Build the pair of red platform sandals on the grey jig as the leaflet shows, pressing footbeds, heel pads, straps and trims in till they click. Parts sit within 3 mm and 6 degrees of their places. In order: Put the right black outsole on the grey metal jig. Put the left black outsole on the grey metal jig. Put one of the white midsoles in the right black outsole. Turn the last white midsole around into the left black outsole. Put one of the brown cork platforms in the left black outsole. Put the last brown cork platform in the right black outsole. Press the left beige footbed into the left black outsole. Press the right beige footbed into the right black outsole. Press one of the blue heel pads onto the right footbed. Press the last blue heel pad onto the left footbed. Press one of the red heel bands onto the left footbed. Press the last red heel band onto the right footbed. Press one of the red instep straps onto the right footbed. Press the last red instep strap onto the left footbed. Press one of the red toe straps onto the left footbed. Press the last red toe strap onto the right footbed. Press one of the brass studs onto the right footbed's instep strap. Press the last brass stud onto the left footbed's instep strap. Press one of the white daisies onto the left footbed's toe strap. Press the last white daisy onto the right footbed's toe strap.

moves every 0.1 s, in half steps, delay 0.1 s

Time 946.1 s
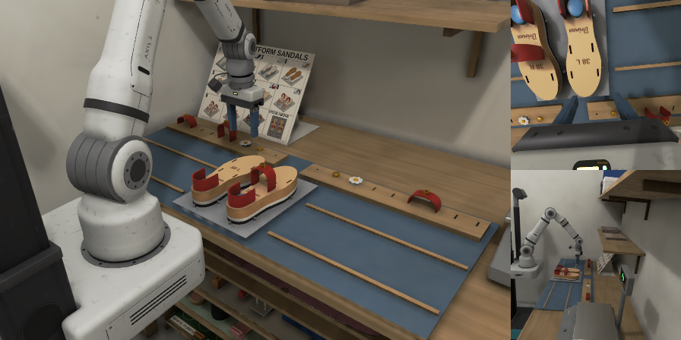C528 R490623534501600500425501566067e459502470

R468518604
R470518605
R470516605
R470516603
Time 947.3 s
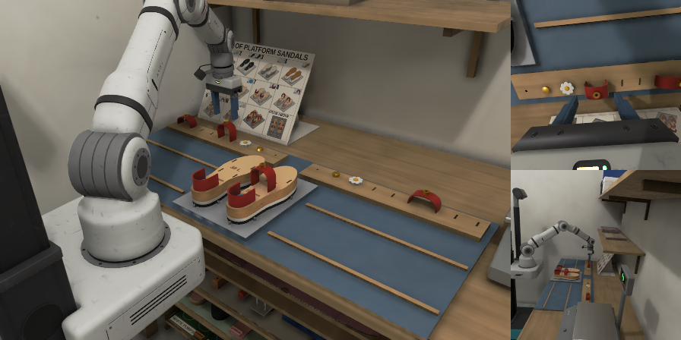C528 R475632586500600500425500566067e455532505

hold
R500506500
R500516500
R500530500
R500540498
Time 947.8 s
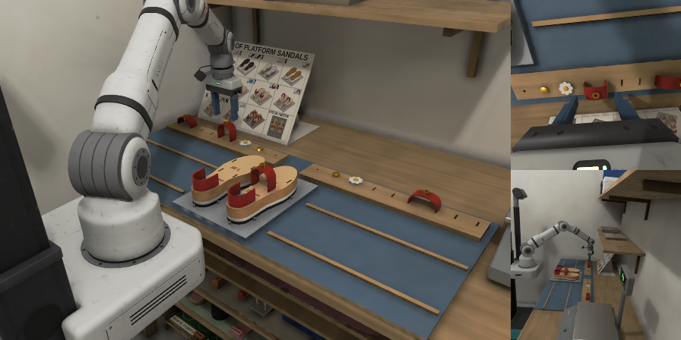C528 R475633586500600501425500566067e455533505

R500548498
R500548500
R500544500
R500534500
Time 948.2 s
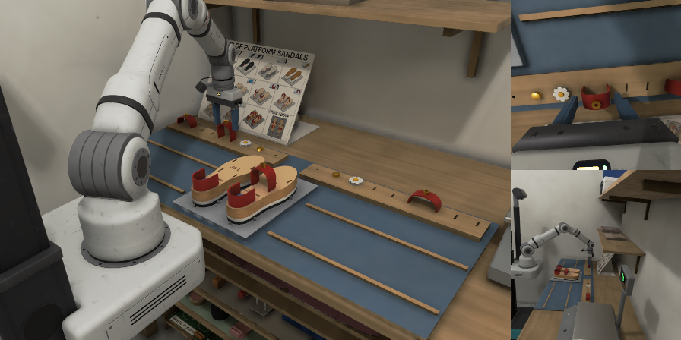C528 R475643586500600501425500566067e455537508

R500522500
R500512500
R500504500
hold
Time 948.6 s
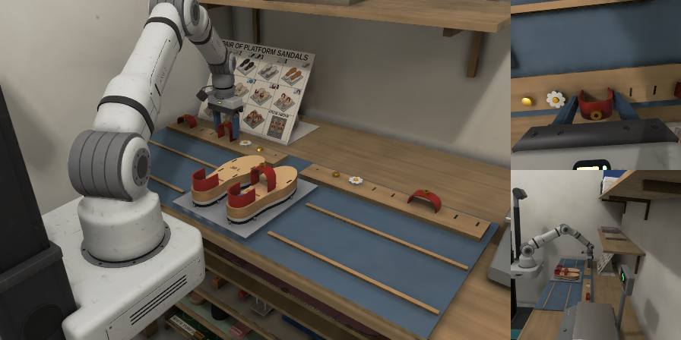C528 R475648586500600501425500566067e456540509

R500500500500500500460
R500500500500500500460
R500500498500500500460
R500498498500500500460
R500498500500500500460
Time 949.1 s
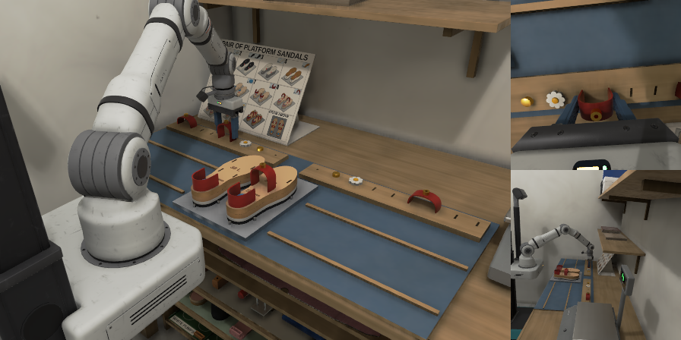C528 R475648586500600501425500566057e456540509

R500498500500500500490
R500500500500500500490
R500500500500500500490
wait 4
R500492500
R500484500
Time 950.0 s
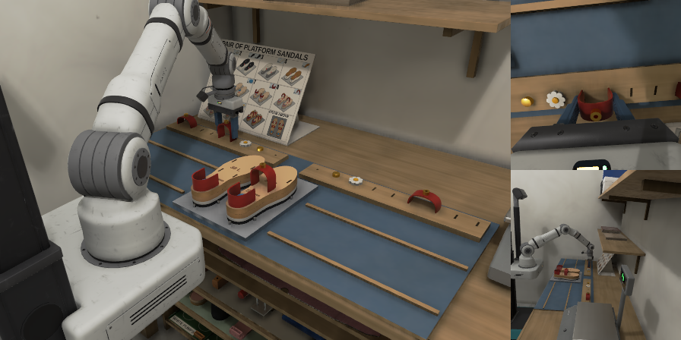C528 R475648586500600501425500566056e456540509

R498470498
R499460494
R502458476
R505464454
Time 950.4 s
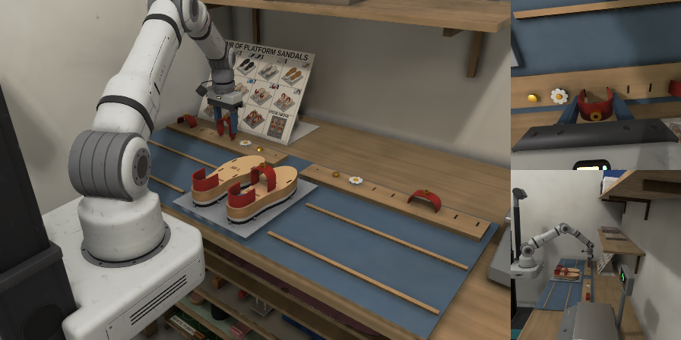C528 R475643586500600501425500566056e455537507

R505472426
R506478406
R508482394
R509484390
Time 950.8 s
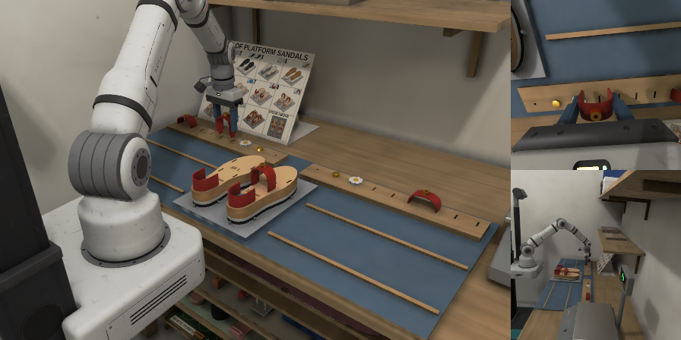C528 R476637572500600501425500566056e455524498

R507484390
R506484392498502500500
R508484392
R508488392
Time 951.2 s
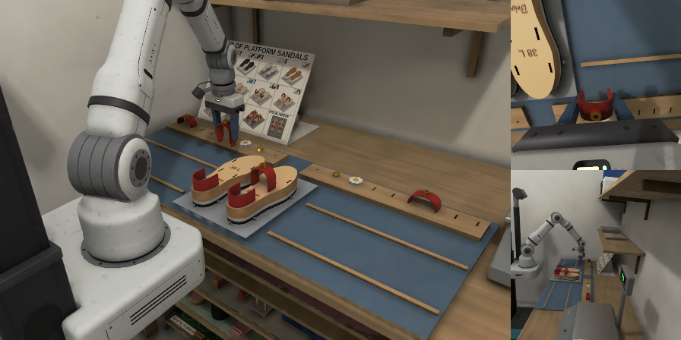C528 R477634549500600501425500566056e455511484

R509492390
R507496390
R506502396
R506506404
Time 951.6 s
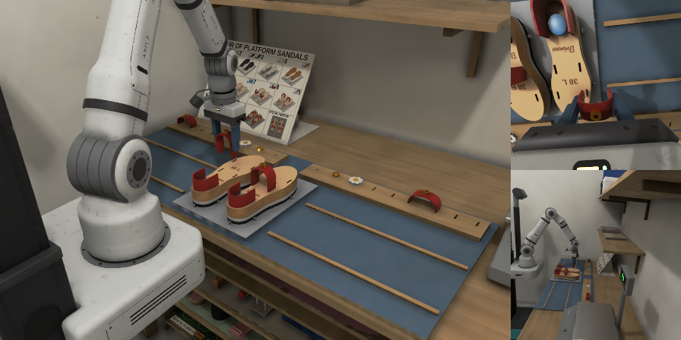C528 R479632526500600501425500566056e455502471

R505508426
R503506452
R501504478
hold
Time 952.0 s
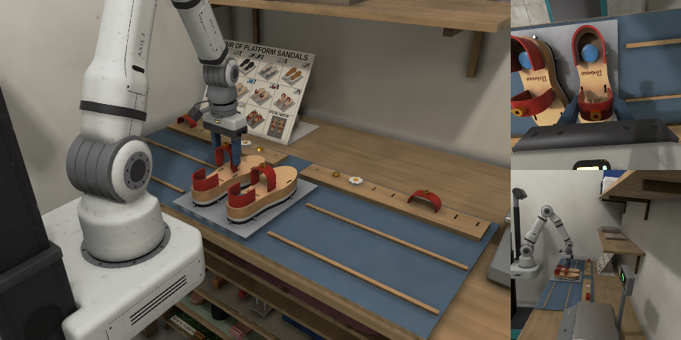C528 R480633510500600501425500566056e455498463

hold
hold
R500502500
R500504500
R500508500
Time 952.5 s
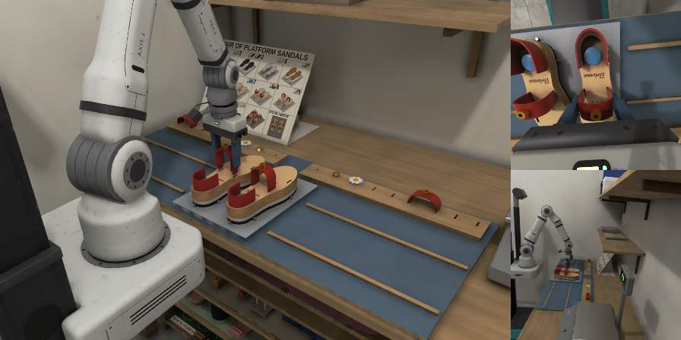C528 R480634509500600500425500566056e455498463

R500510500
R500510500
R500510500
R500510500
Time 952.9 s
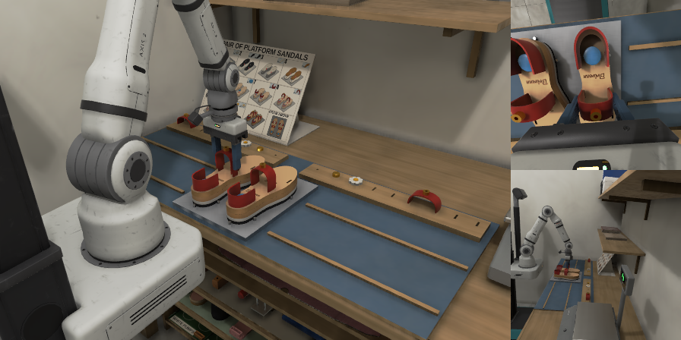C528 R480636509500600500425500566056e456499464

R500512500
R500512500
R500510500
R500508500
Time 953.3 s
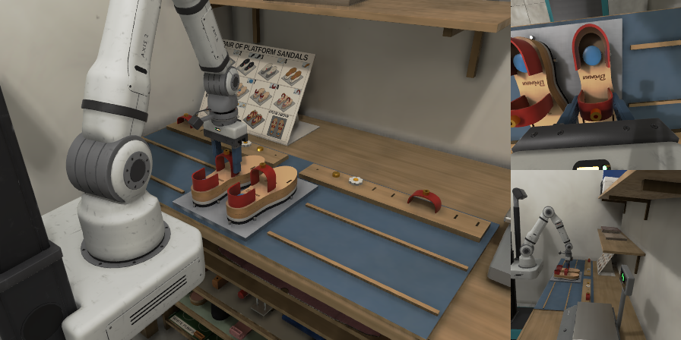C528 R480638509500600500425500566056e457500466

R500508498
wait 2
R500504498
R500502498500500500514
R500500498500500500511
hold
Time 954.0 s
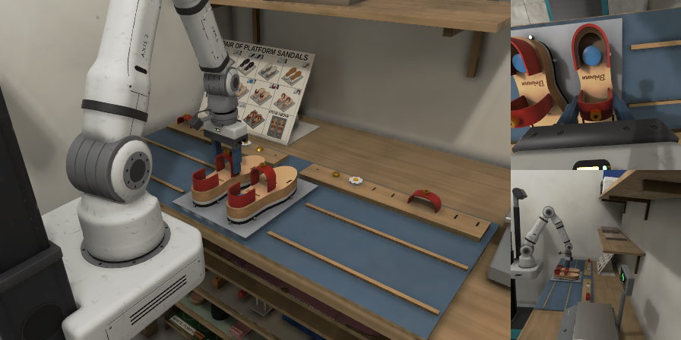C528 R480638509500600501425500566056e457500466

hold
R500498500
R500488500
R500474500
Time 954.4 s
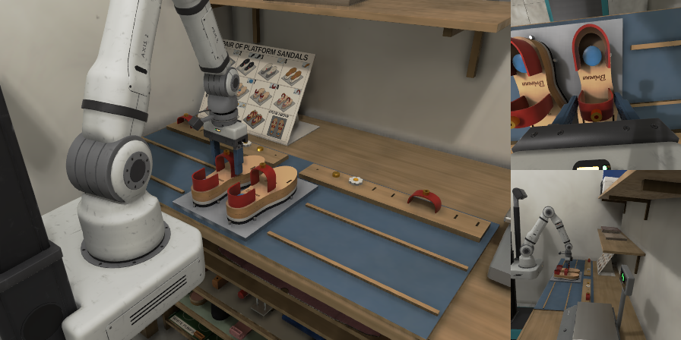C528 R480638509500600501425500566067e457500466

R500454500
R500438500
R499428504
R497430510
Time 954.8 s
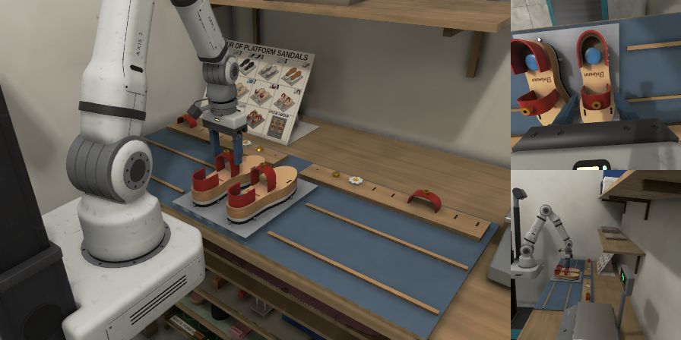C528 R480629509500600501425500566067e454496459

R488448528500500498500
R480470552502500498514
R470494578
R463512596502500498500
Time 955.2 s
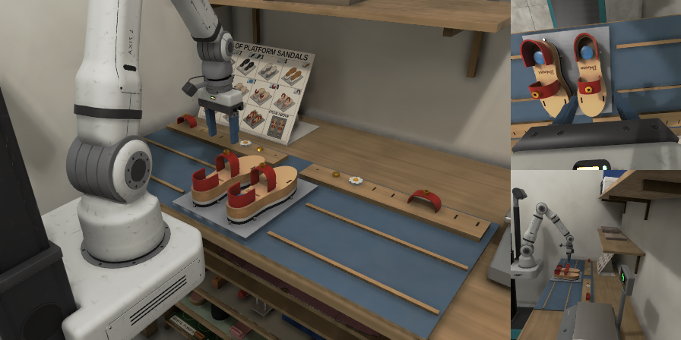C528 R477618515501600502425500566067e449494454

R460520603
R458520605502500498500
R460520605504500499500
R460520605504500499500
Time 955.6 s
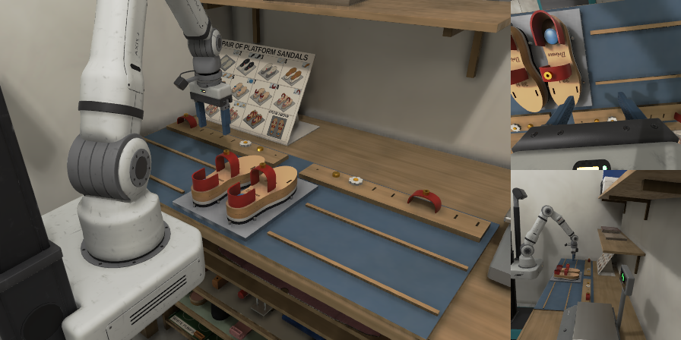C528 R470621535503600502425501566081e448500469

R460522605504500499500
R458522605504500499500
R458520605504500499500
R460520605504500499500
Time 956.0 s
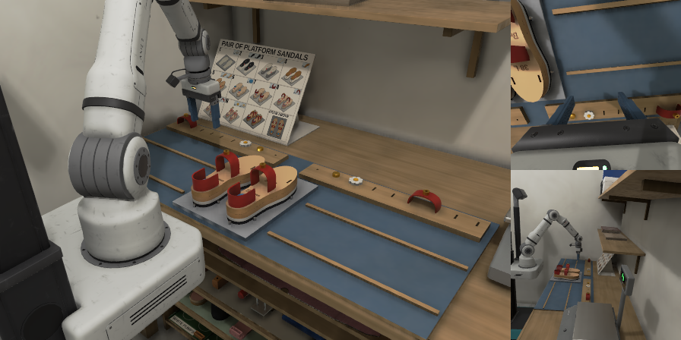C528 R461626558504600504425500566081e446509484

R460520605
R460520603504498499500
R460520603505498497500
R460520605
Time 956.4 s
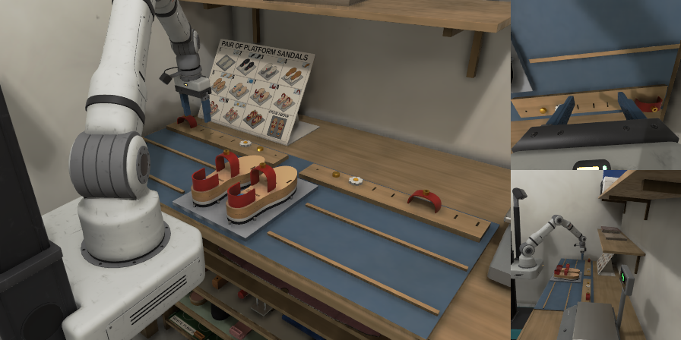C528 R453630580505600506425500566081e442522498

R460520605504500499500
R460522603504500499500
R460520601504500499500
R463518596504500499500
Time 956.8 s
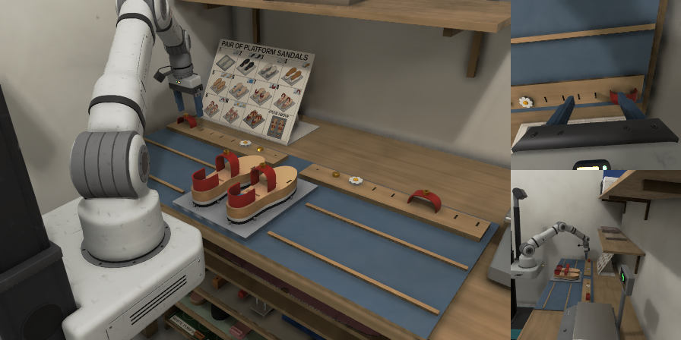C528 R445634602507599508425500566081e437540511

R473514571502500498500
R485508546502500498500
R492504523
hold
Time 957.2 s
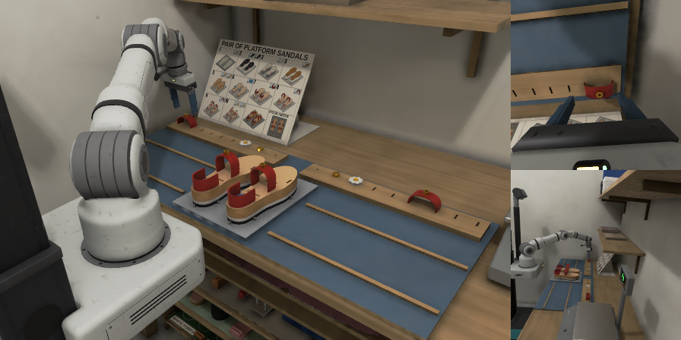C528 R439637617508599509425500566081e434562520

hold
hold
hold
R500504500
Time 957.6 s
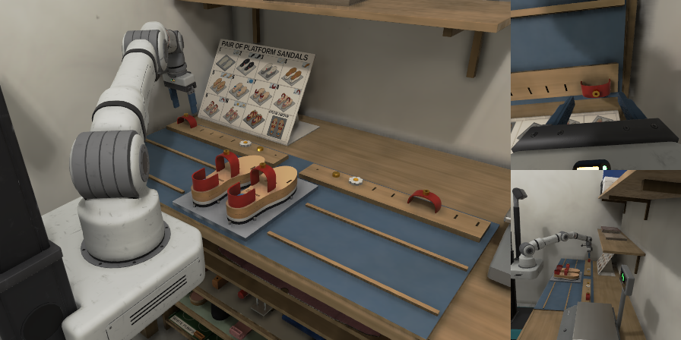C528 R439637618508599509425500566081e434564521

R500512500
R500524500
R500532500
R500538498
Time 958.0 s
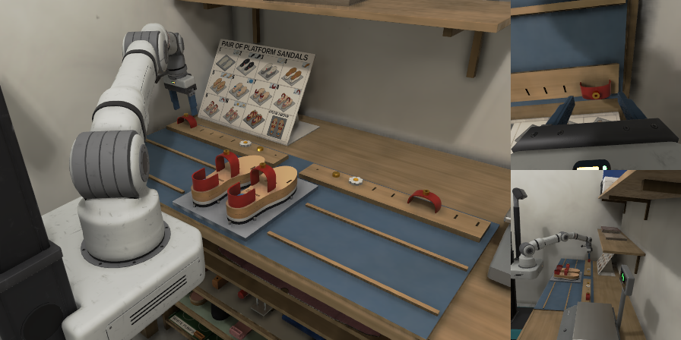C528 R439640618508599510425500566081e434565521

R500538498
R500534500
R500528500
R500520500
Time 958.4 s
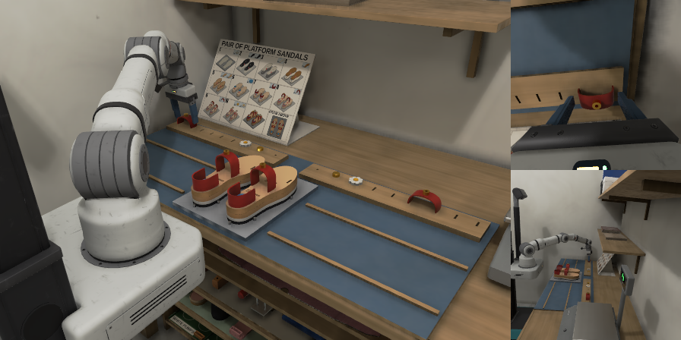C528 R439647618508599510425500566081e434568522

R500510500
hold
hold
R500500500500500500460
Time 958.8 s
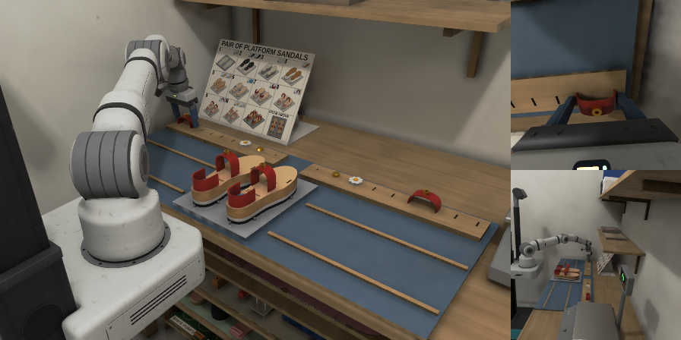C528 R439650618508599510425500566081e434570522

R500500500500500500460
R500500500500500500460
R500498500500500500460
R500498498500500500460
R500500500500500500490
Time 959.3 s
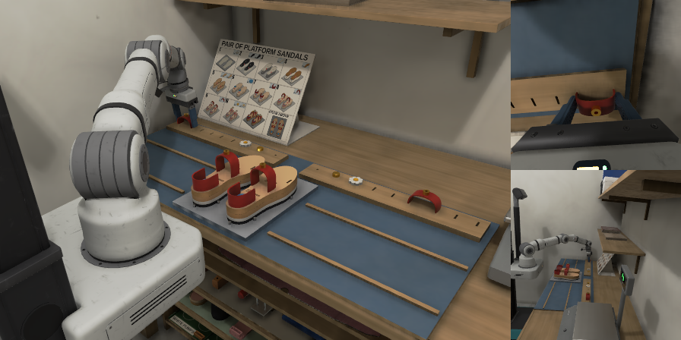C528 R439650618508599510425500566070e434570522

R500500500500500500490
R500500500500500500490
hold
hold
hold
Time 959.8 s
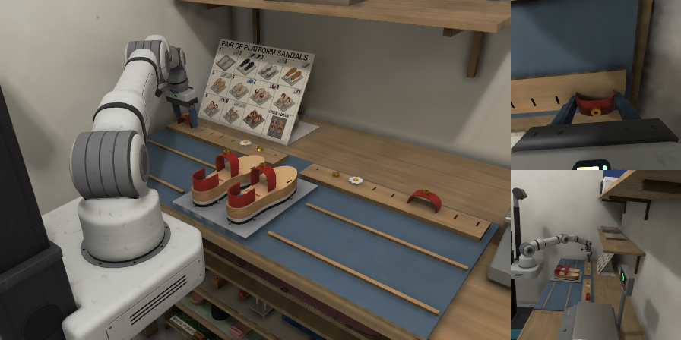C528 R439650618508599510425500566069e434570522

hold
R500492498
R500482498
R500468498
R503462494
R511462479
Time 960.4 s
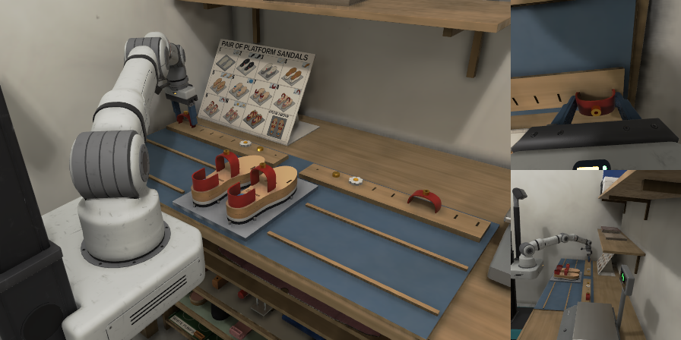C528 R439647618508599510425499566069e434568522

R520466463
R534474436
R545484416
R551488405
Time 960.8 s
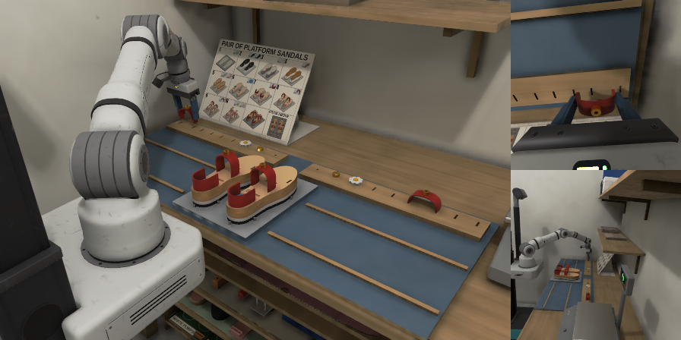C528 R443641611508599510425499566069e436552517

R551490405
R551490405
R551492403
R551490403
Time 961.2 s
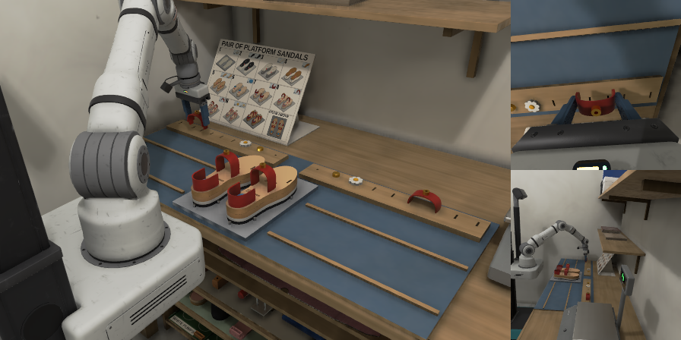C528 R453639591508599510425499566069e441531506

R551490405
R551490405
R551492405
R551492405
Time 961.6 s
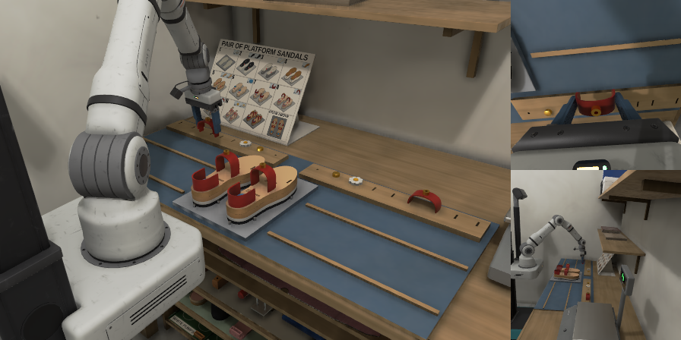C528 R464637570508599510425499566069e447518495

R551492405498502500500
R551490405
R551490405
R551492405
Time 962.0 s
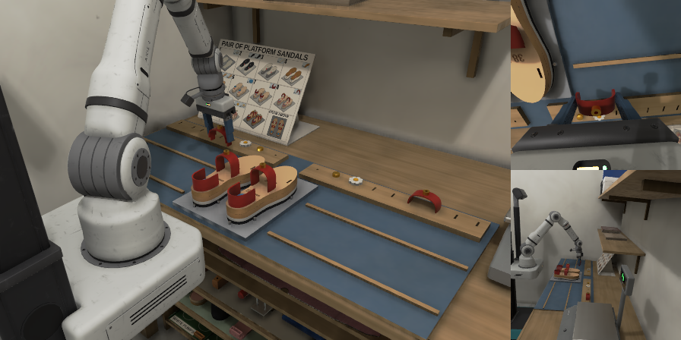C528 R474635550508599510425499567069e452509483

R551496405
R550502408
R545508416
R534508436
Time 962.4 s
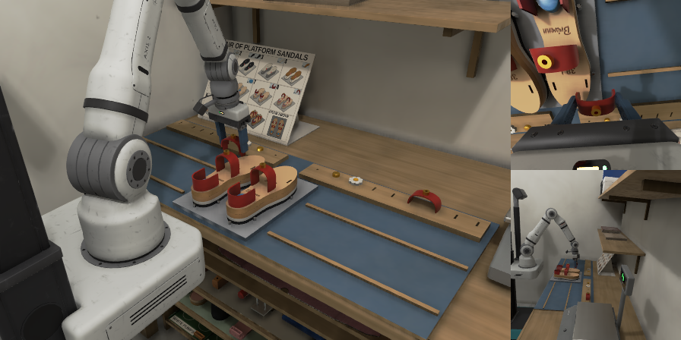C528 R485634530508599510425499567069e456503472

R523506457
R511502479
hold
hold
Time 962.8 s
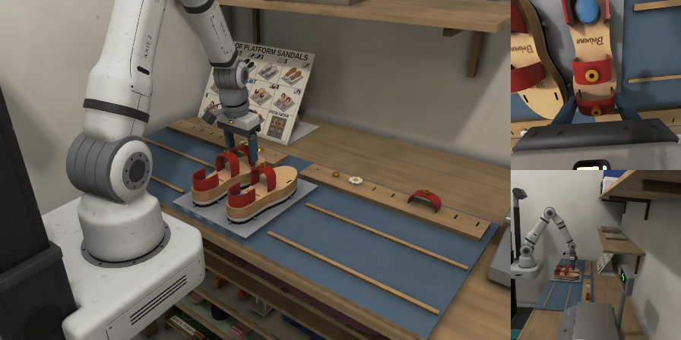C528 R490636520508599509425500567069e459501468

hold
hold
R500504500
R498508500
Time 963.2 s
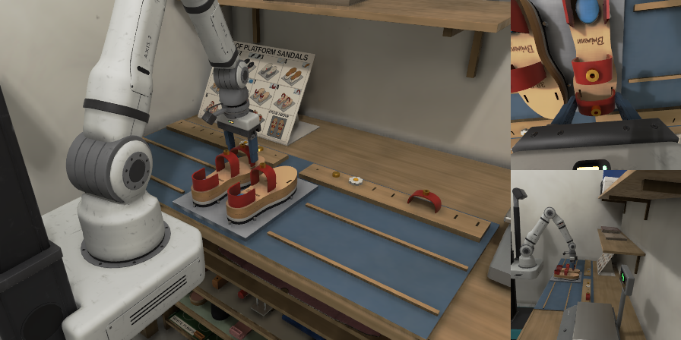C528 R490636520508599509425500567069e459501468

R500510500
R500510500
R500510500
R500510500
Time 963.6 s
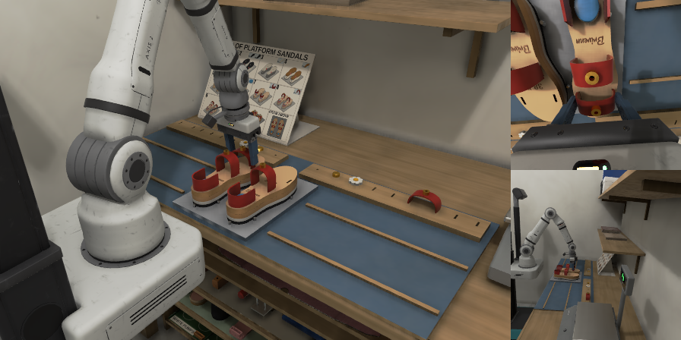C528 R490638520508599509425500567069e460502469

R500510500
R500510500
R500510500
R500510500
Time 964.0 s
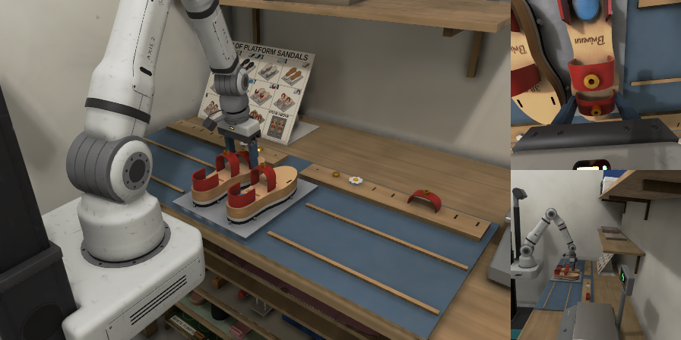C528 R490640520508599509425500567069e461504471

hold
hold
R500504498
R500500498500500500514
R500500498500500500510
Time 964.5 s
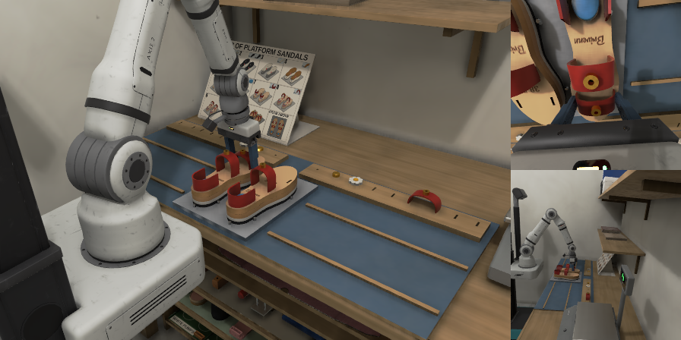C528 R490640520508599509425500567069e461504471

hold
hold
R500498500
R500488500
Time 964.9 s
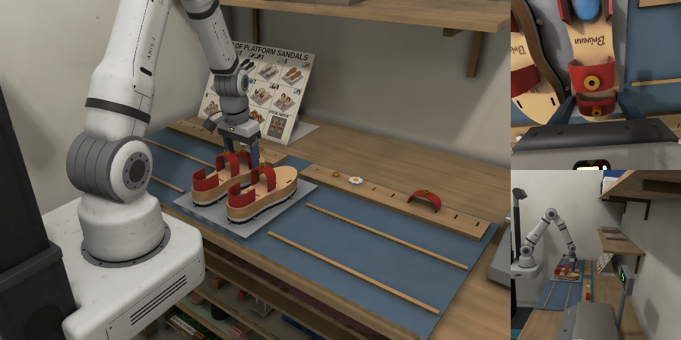C528 R490640520508599509425500567079e461504471

R500476500
R500456500
R502444498
R515444494
